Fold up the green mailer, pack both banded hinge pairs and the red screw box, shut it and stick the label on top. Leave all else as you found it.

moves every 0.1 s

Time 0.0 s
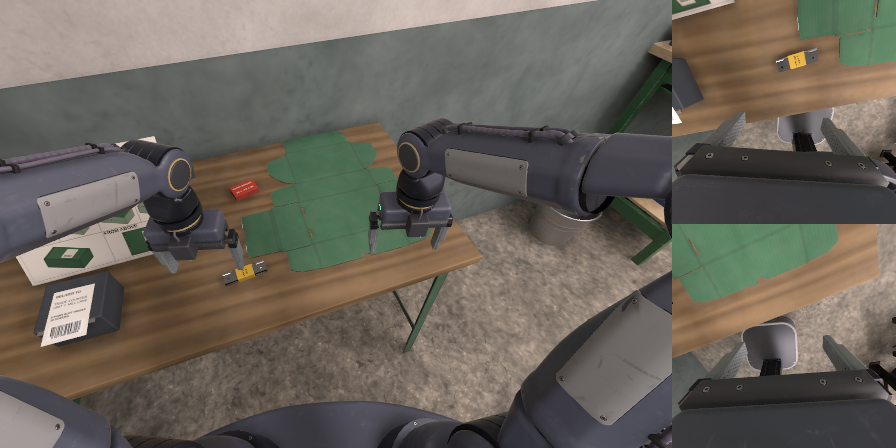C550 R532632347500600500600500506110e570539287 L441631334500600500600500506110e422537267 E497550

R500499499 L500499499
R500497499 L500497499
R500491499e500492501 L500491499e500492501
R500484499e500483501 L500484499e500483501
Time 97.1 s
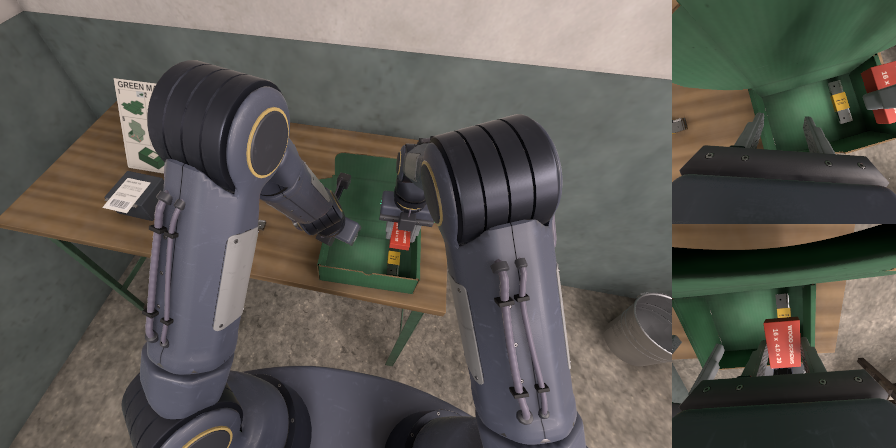C554 R537664360500600500599499484044e533553301 L503669367520589542587504451057e477547310 E510554

R501499499
hold
R496500500 L496499500500501501500
R477504503 L477498505499510506500
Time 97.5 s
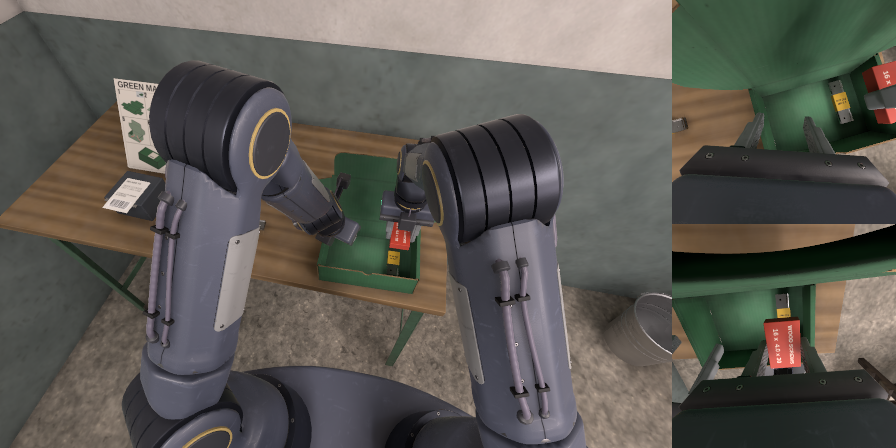C554 R537664360500600500599500484044e532554301 L502669367519589542587505451057e476547309 E510554

R458510507 L455497510497520510500
R459526508 L443498514496524512500
R473541507 L441500517495525513500
R490548505 L445504518494526513500
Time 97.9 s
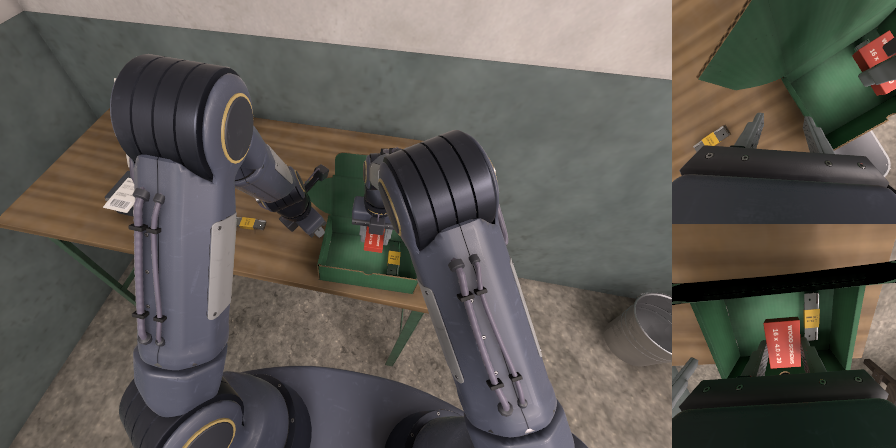C554 R523674363501600500599499484044e524562306 L482668373516594531565514425057e468547313 E510554

R498546503 L447508520493526512500
R501538501 L449510521493525511500e485519525
R501531499 L448511522493526511500
R501520499 L451512522492526510500
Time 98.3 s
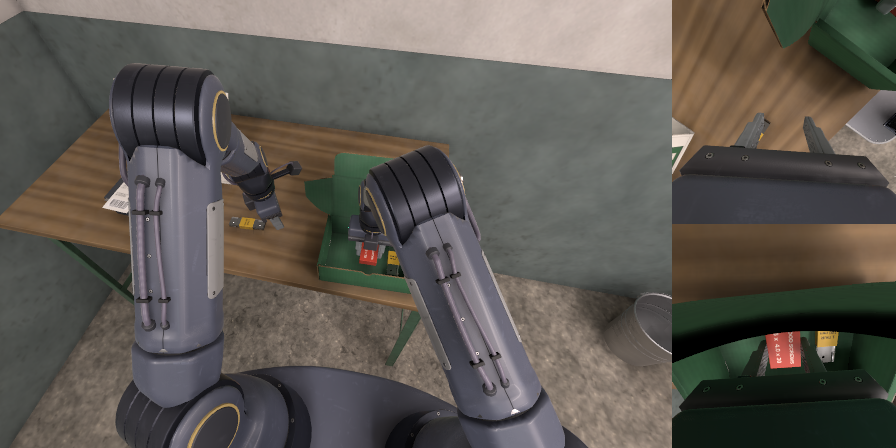C554 R522692364500600500599500484044e522573313 L459672382509598516529513405057e459554322 E510554

R501512499501500500513 L451512522492526509500
R501505499 L451511523492526507500
L454510521493525506500
L470506513495516504500
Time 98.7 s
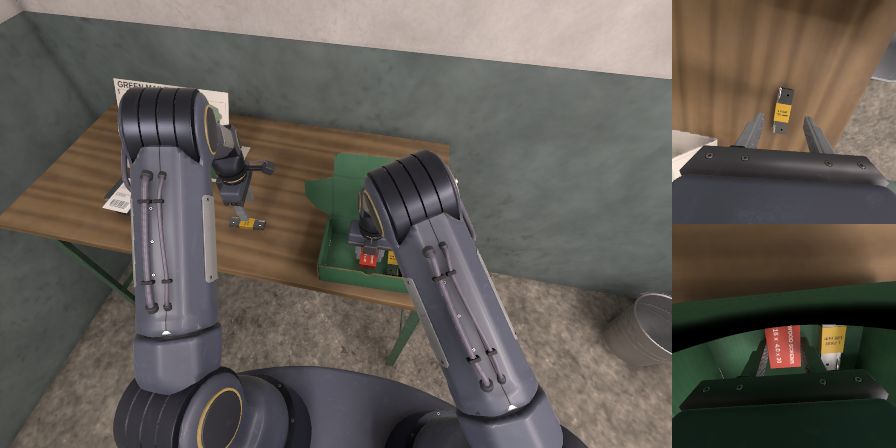C554 R522695364500600500599500484045e522575314 L440677391502600503495503400057e450567333 E510554

hold
hold
R501496499e498501499
R500479498e499489492
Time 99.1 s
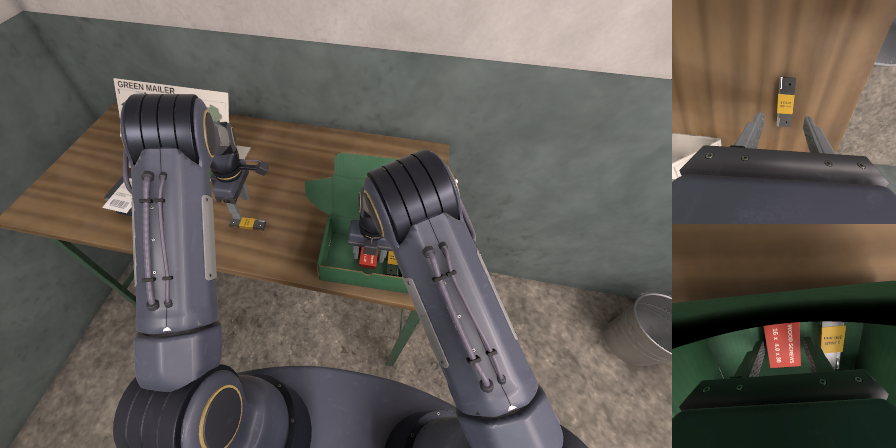C554 R522694364500600500599500484057e522575314 L435678393500600499486500401057e449569334 E510554

R500460497500498501500e503474484
R501450496504489504500 L501499499
R504452495508480506494
R515458494510475507500 L501499499
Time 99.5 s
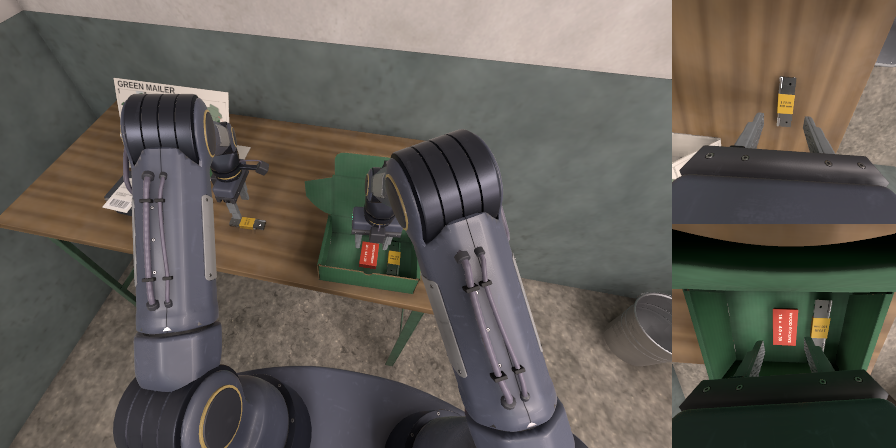C554 R522676363495600506600505499057e528560306 L435678393500600500486500401057e449569334 E510554

R527466493511475507500
R538476492510475507500
R544483492510475508500
R546488493510475508494
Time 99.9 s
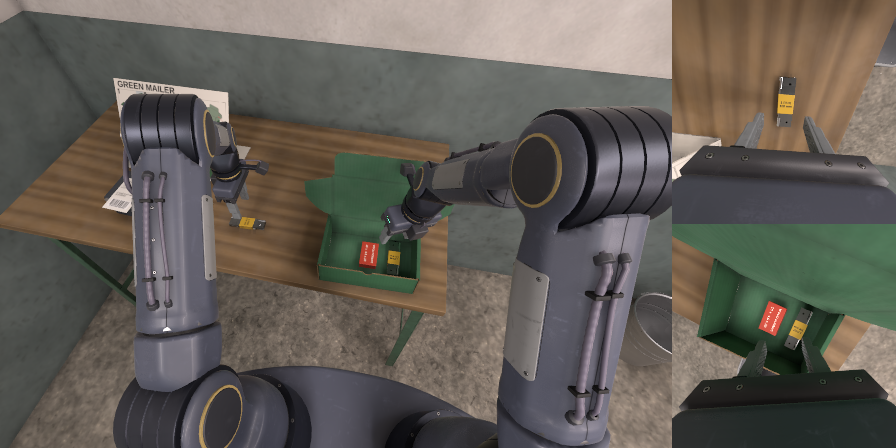C554 R536665360479597516592513537051e555549300 L435678393500600500486500401057e449569334 E510554

R548487495511475508500
R547485497511474508500
R545484499511475507500
R547482501511474507500e546511486
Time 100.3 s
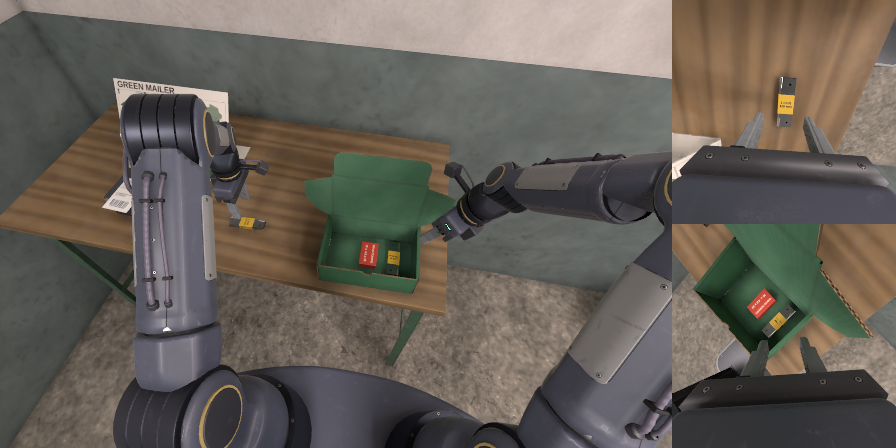C554 R553660359464591520573515566045e584550292 L435678393500600500486500401057e448569334 E510554

R546481503511474507500
R542480509511475508500
R536479516511475508500
R519479527510474508500
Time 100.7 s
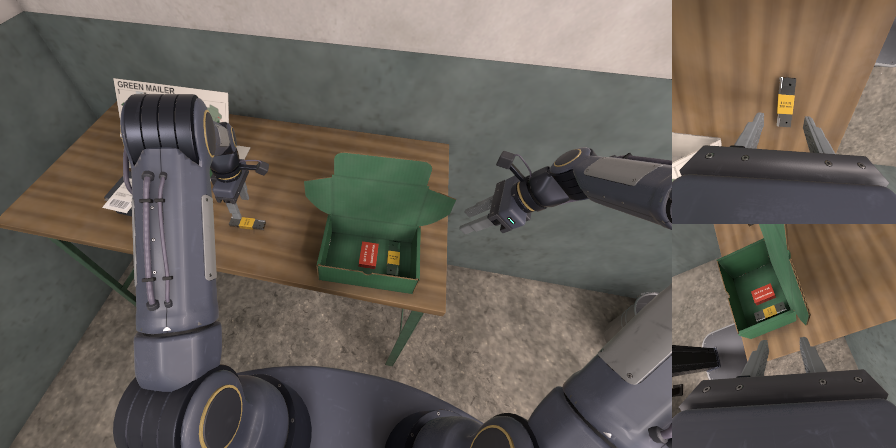C554 R574651364445582517538507592045e598557290 L435678393500600500486500401057e448569334 E510554

R503481533510476507500
R496489523506485504500
R498496507502495501500
hold
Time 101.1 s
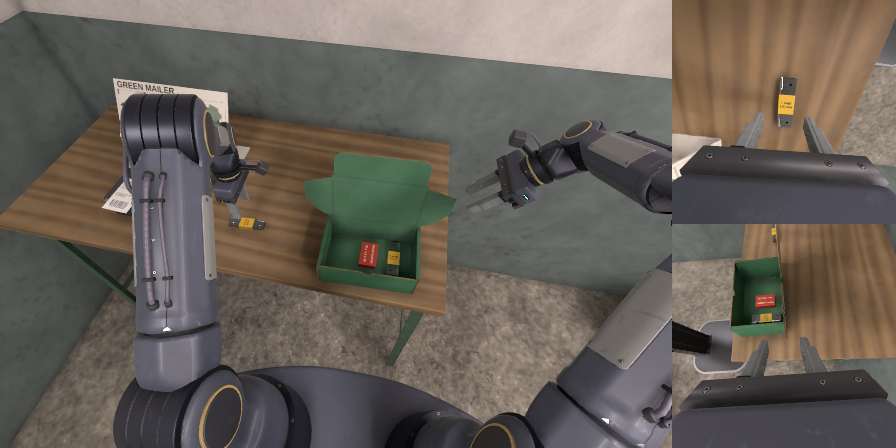C554 R574646373437577509515500599045e600566297 L435678393500600500486500401057e448569334 E510554

R499499499
hold
hold
hold
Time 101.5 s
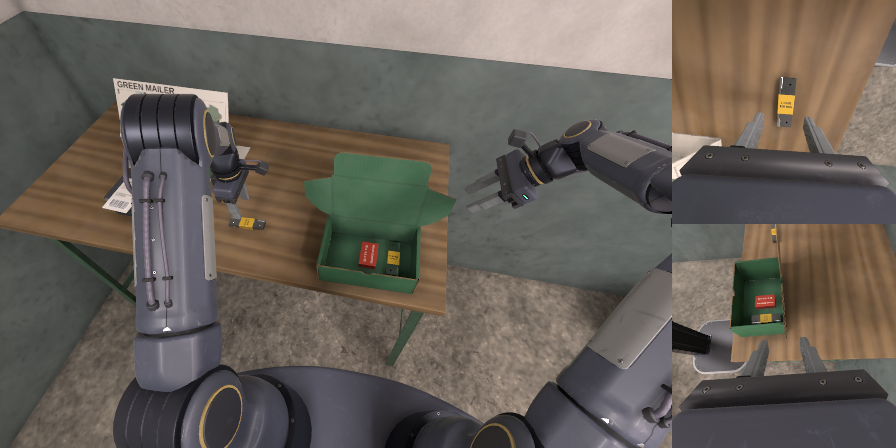C554 R574646373437577510516500599045e600566298 L435678393500600500486500401057e448569334 E510554

R499499500
hold
hold
hold
L501520497e504513508
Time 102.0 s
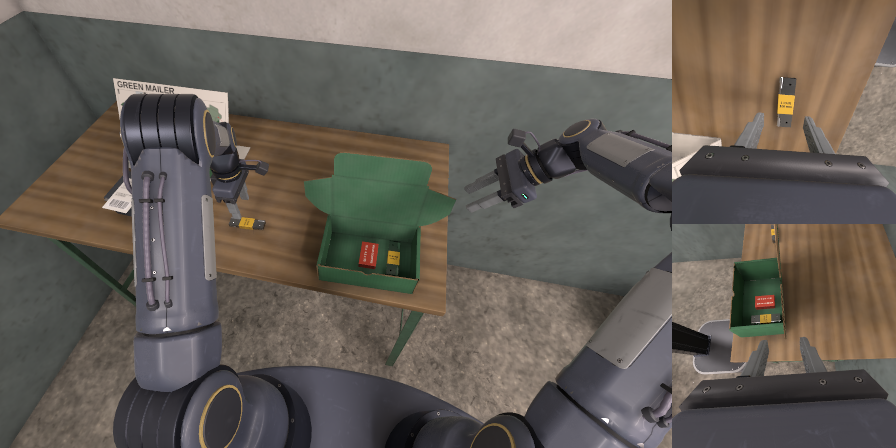C554 R574645374437577510516500599045e600566298 L435678393500600500486500401057e448569334 E510554

L501539495e504523514
L500543495
L500532498
L500518499
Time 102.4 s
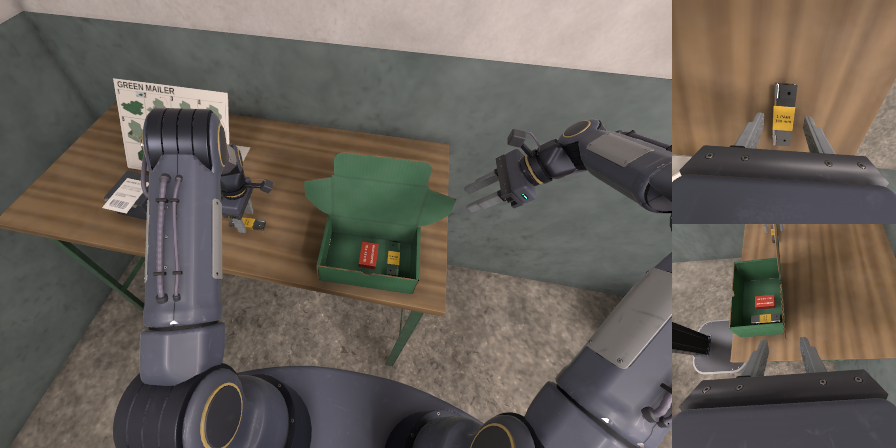C554 R574646374437577510516500599045e600566298 L435694392500600499486499401057e449578339 E510554

L500506499
hold
L500499499501500500460
L500499499501500500460
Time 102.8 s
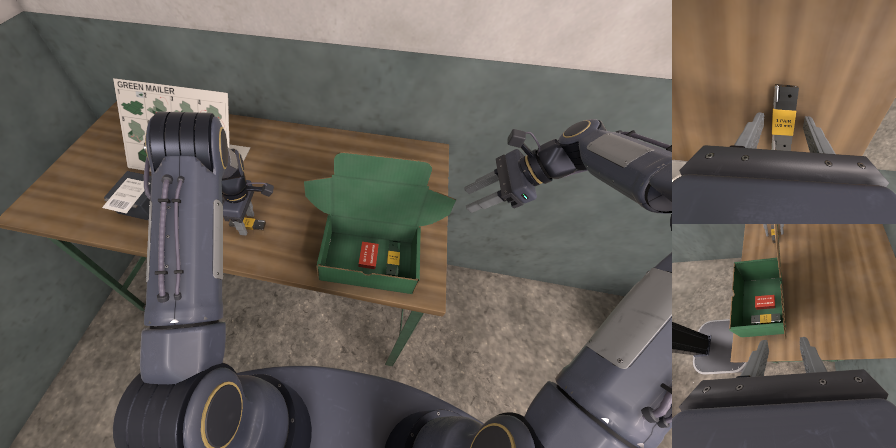C554 R574646374437577510516500599045e600566298 L435696392500600500486500401057e449579340 E510554

L500499499500500500460
L500499499500500500460
L500500499500500500461
hold
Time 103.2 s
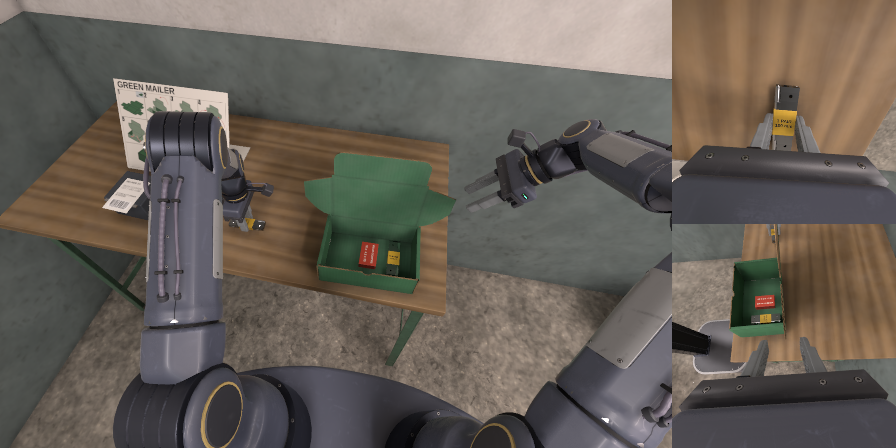C554 R574646374437577510516500599045e600566298 L435696392500600500486500401030e449579340 E510554

L500497499
L500486499
L500472500
L500459499
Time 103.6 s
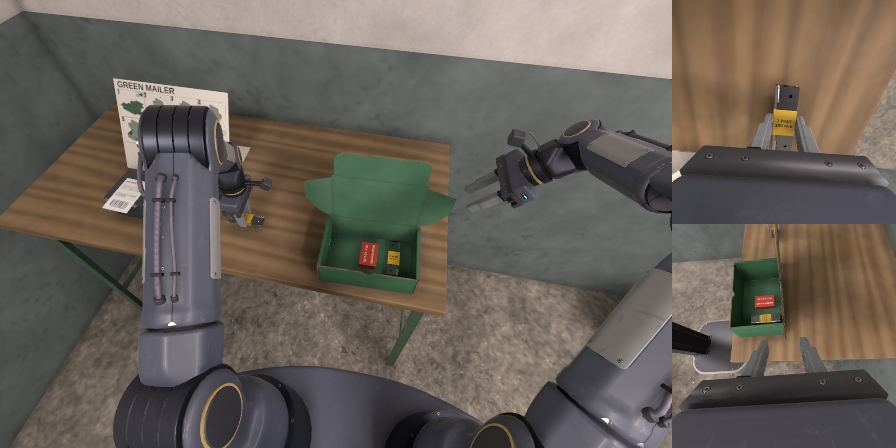C554 R574646374437577510516500599045e600566298 L435688392500600500486500401030e449575338 E510554

L500455499
L500469499
L499490499
hold
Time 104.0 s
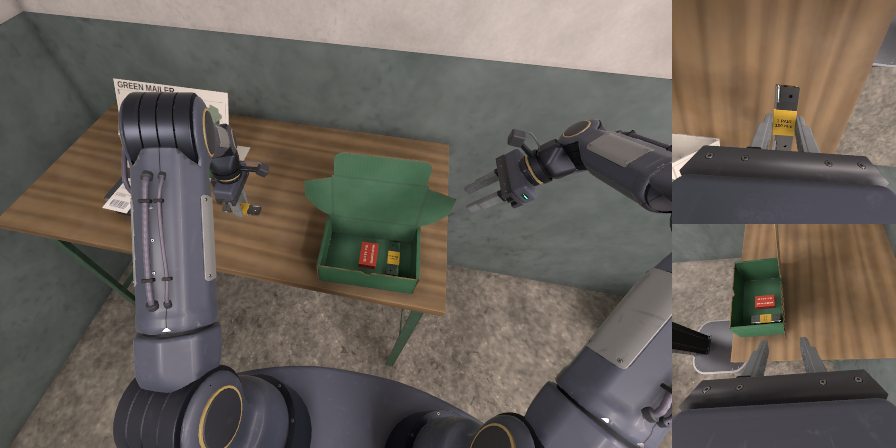C554 R574646374437577510516500599045e600566298 L435678392500600500486500401030e449568334 E510554

hold
L520494488500487500500e519492495
L541490477500475500500e535483488
L552488471500470500500e541480483
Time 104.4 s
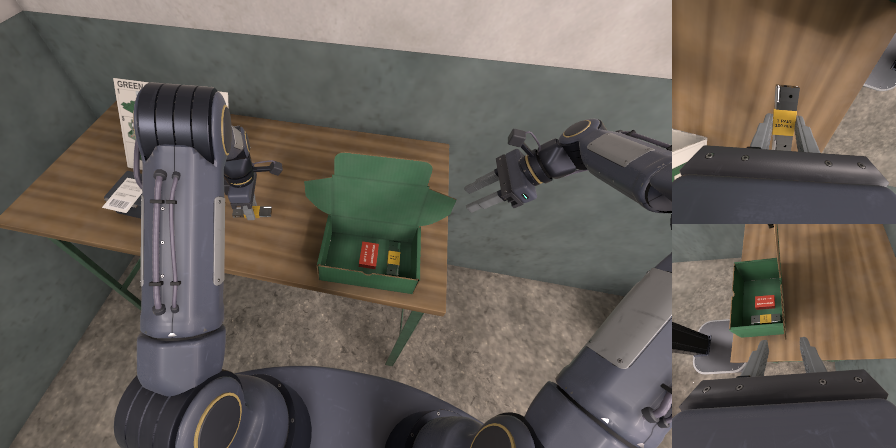C554 R574645374437577510516500599045e600566298 L446676386500600500509500400030e456564331 E510554

L550488471500470500500
L548488473500470500500
L549488472500470500500
L548488473499470500500
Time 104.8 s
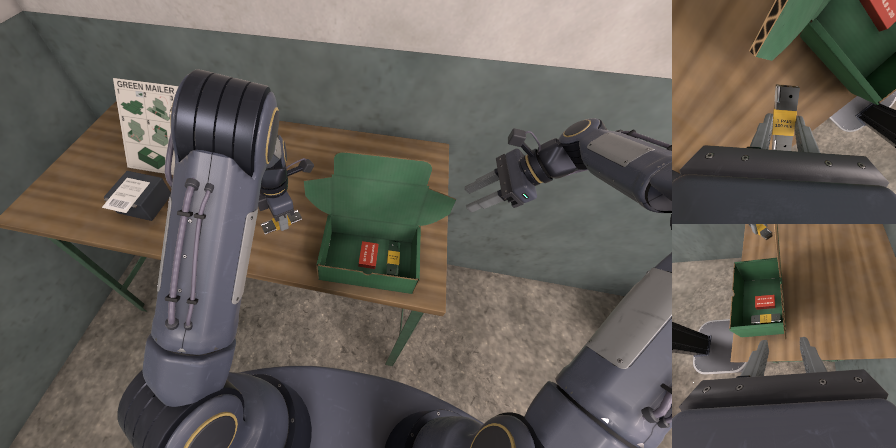C554 R574645374437577510516500599045e600566298 L467671374500600501551501414030e472556322 E510554

L549487475499470500500e541492475
L550489480500471500500e542498476
L553491484500470500500e542503476
L553494490500470500500e541509480
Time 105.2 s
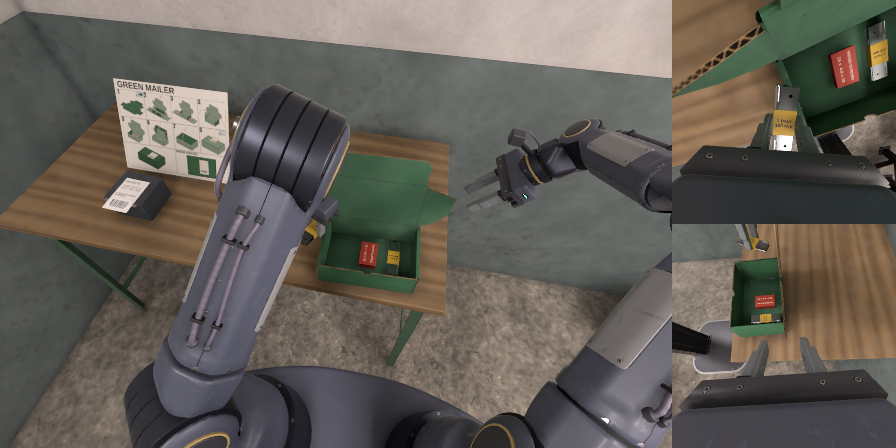C554 R574645374437577510516500599045e600566298 L490667367499600500583501444030e489554311 E510554

L553499493500470499500e540514483
L540517496500470499500
L526535499500472499500
L511544502500483500500
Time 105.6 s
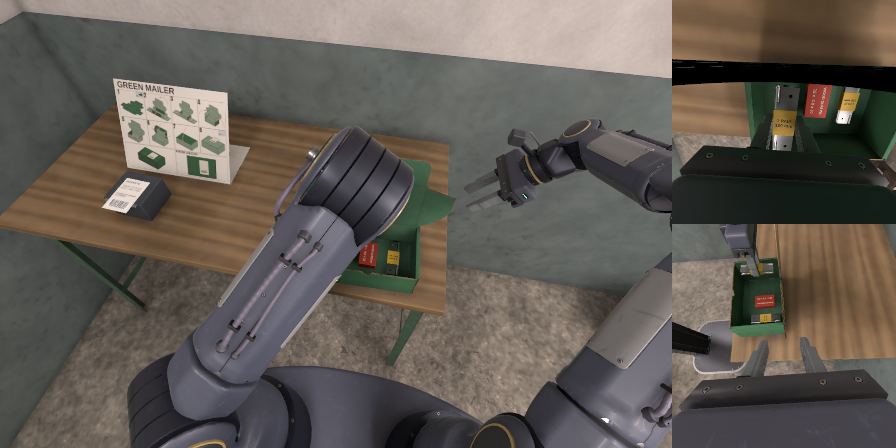C554 R574645374437577510516500599045e600566298 L504674366500600500598500479030e504563308 E510554

L502545503
L498539501
L498530500501500499500
L499520499
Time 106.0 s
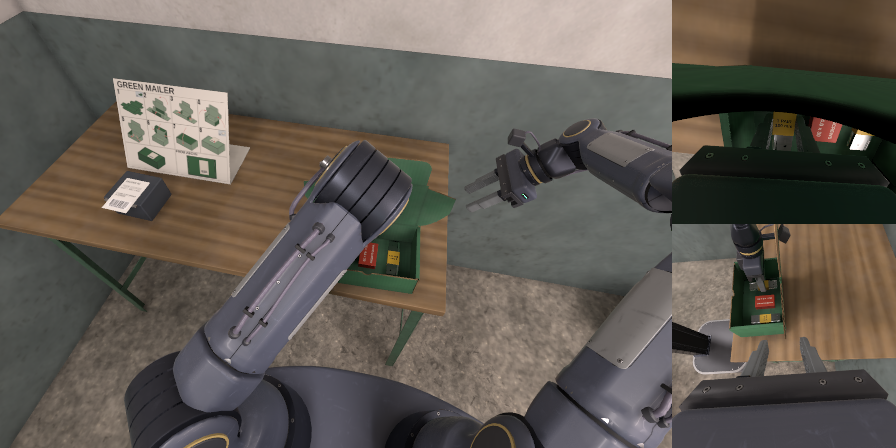C554 R574645374437577510516500599045e600566298 L505692367500600500599500484030e507573315 E510554

L499512499500500500513e504511505
Le504507502
L499500499
L499500499
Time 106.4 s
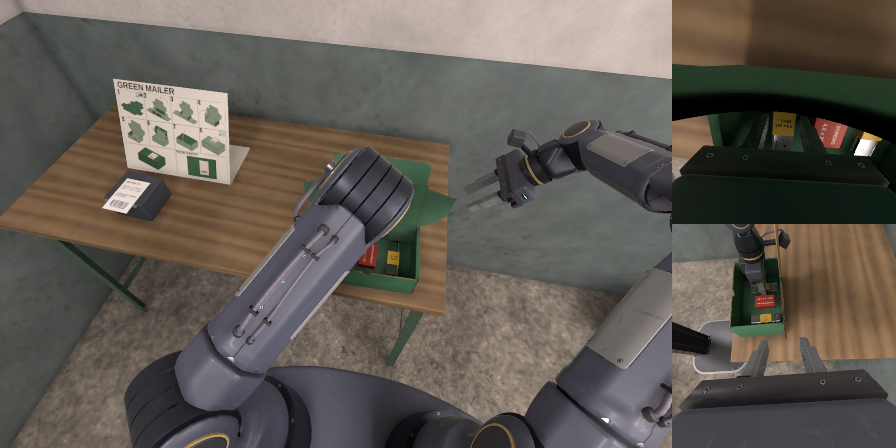C554 R574646374437577510516500599045e600566298 L505695367500600500599500484043e508576316 E510554

hold
R499499499
L499496499
L499479498
L499462497502501499500
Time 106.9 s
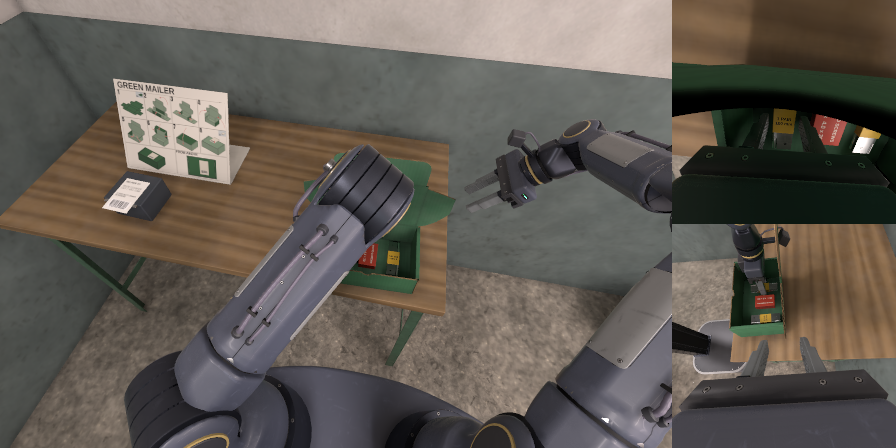C554 R574646374437577510516500599045e600566298 L505694367499600500599500484043e508574315 E510554

L499465497511504497500
L498477498519508494500
L498479498522513493500
L497475498521516494500
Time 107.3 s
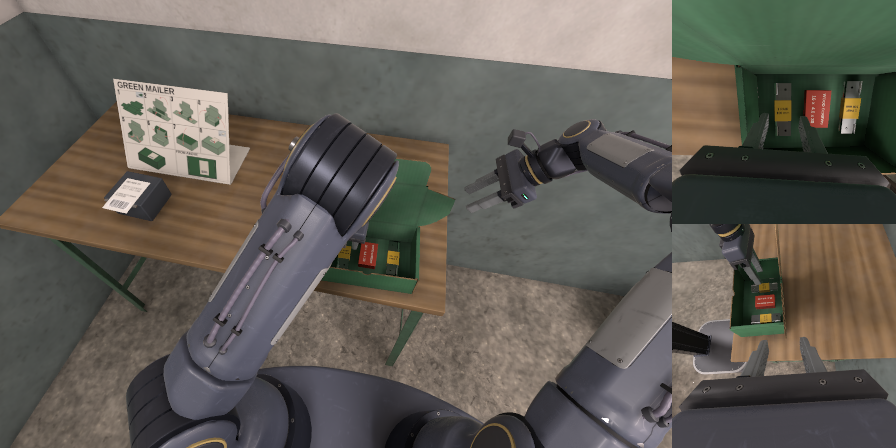C554 R574646374436577510516500599045e600566298 L505680366508597522596498473043e498558309 E510554

L494471499518519496500
L489469501516522496500
L482469503513524497500
L475471505511525497500
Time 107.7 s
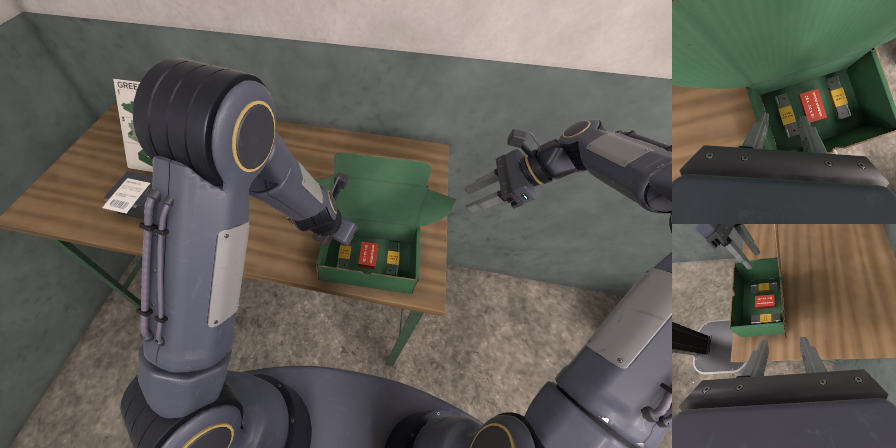C554 R574646374437577510516500599045e600566298 L501667366524589540583503444043e468546311 E510554

L471473506508526498500
L468475507505527498500
L466475509503528498500
L466476511502527498500e448508490
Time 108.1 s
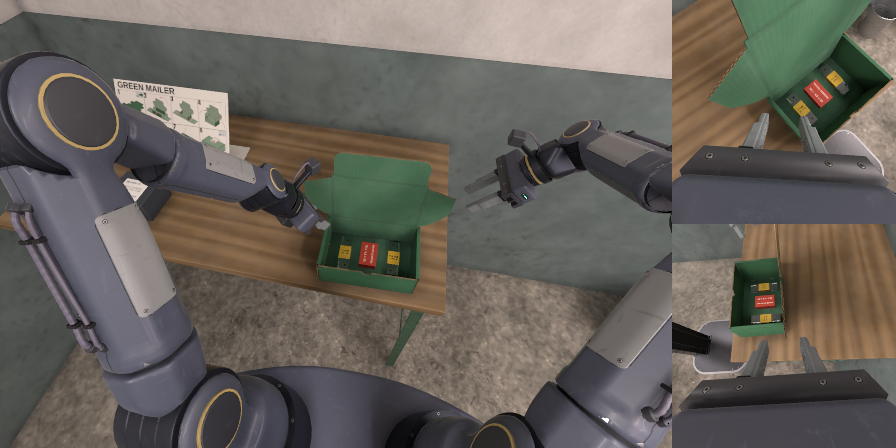C554 R574646374437577510516500599045e600566298 L488656370541584534555507417043e436546309 E510554

L469475513500527497500
L472474516499528496500
L475476522498528495500
L480481526497527494500
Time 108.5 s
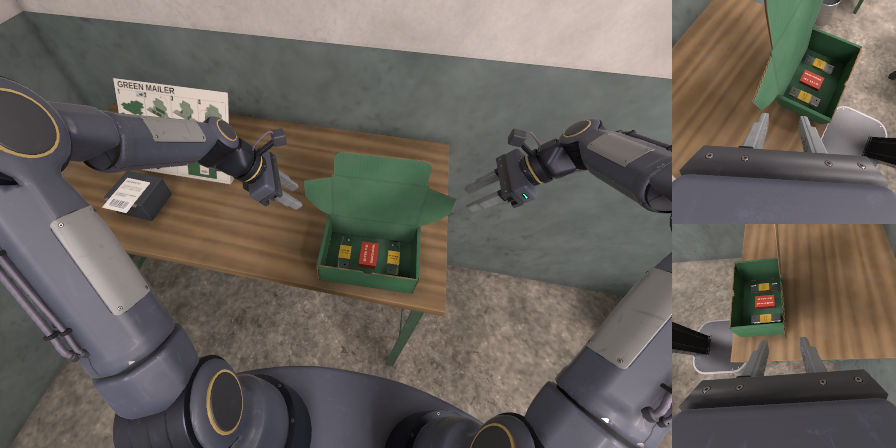C554 R574645374437577510516500599045e600566298 L477646376554582517523505403043e423550309 E510554

L491494532496527494500
L501506532496525493500
L504508520498515495500
L502503506
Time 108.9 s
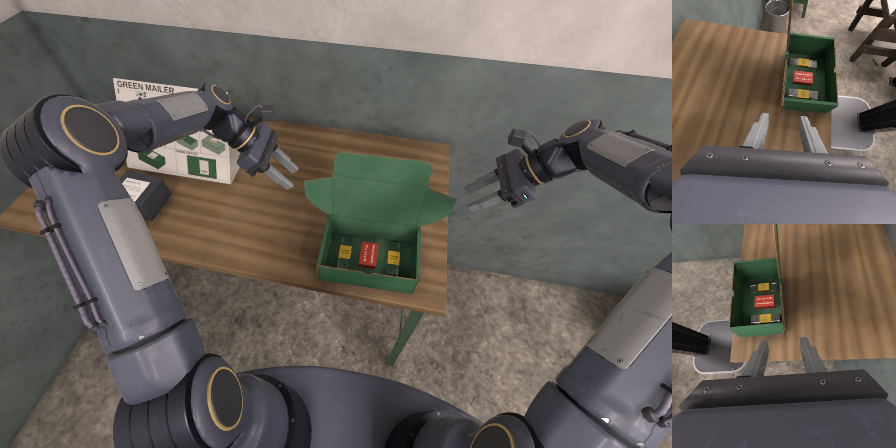C554 R574646373437577510516500599045e600566297 L474646389563577490485500401043e423566325 E510554

hold
hold
R490512501500500500485 L510512498500500500486
R480524503 L520524497
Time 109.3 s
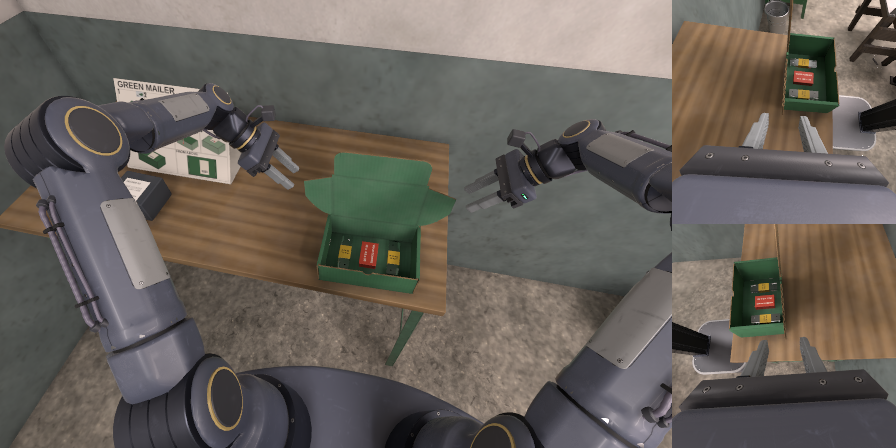C554 R573647374437577510516500599045e600566299 L475647389564577490485500401043e423567326 E510554

R475530503 L526530495
R478526503501500500460 L523526496
R486515501501500500470 L514516496500500500467
R494505499
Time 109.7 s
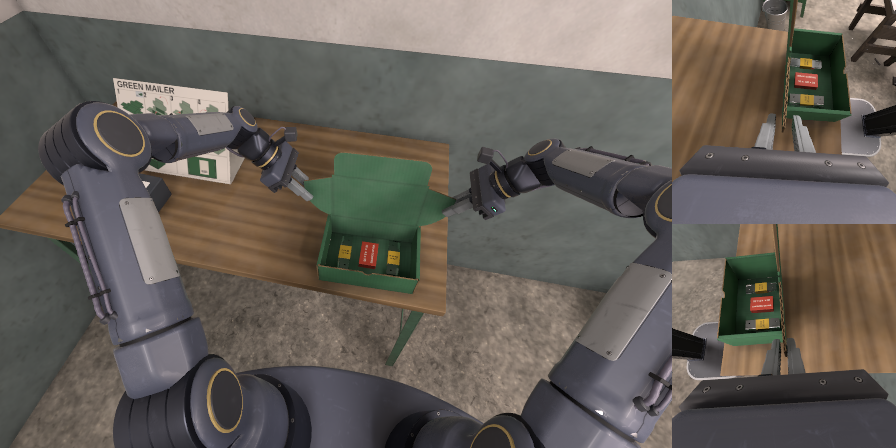C554 R564658375436577510516500599003e599570303 L485658388564576490484500401016e426572330 E510554

hold
hold
hold
R500499498500502500500 L500499498500498500500
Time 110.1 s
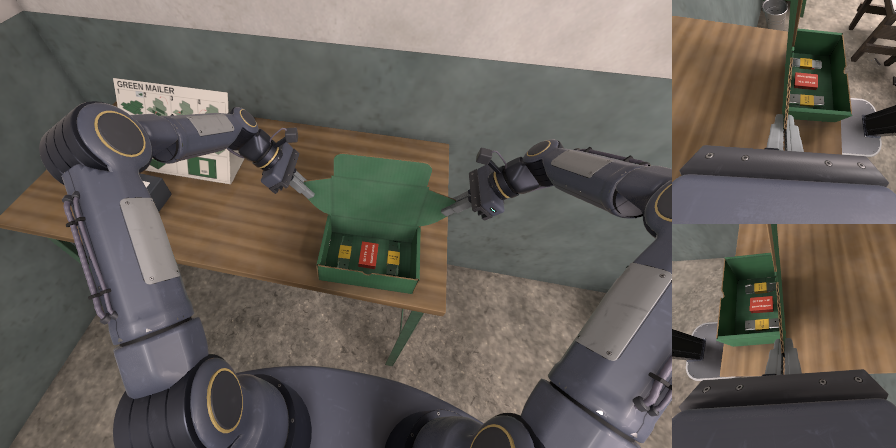C554 R564658375436577510516500599002e599570303 L485658388564576490484500401002e426572330 E510554

R498499494500511500500 L500499494500489500500
R497499490500521500500 L500498490500479500500
R495499488500526500500 L501498487500474500500
R494499488500527500500 L502498487500474500500
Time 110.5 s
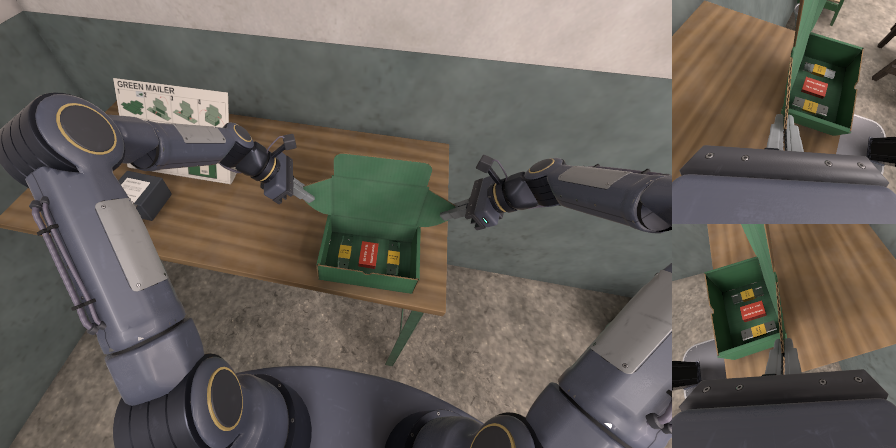C554 R563658372443576529545500589002e600563296 L485658384564576510515501401002e423565324 E510554

R493499489500527500500 L503499487500473500500
R492499490500526500500 L504499487499473500500
R491499491499527500500 L506499488499473500500
R490499491500526500500 L507499489499474500500
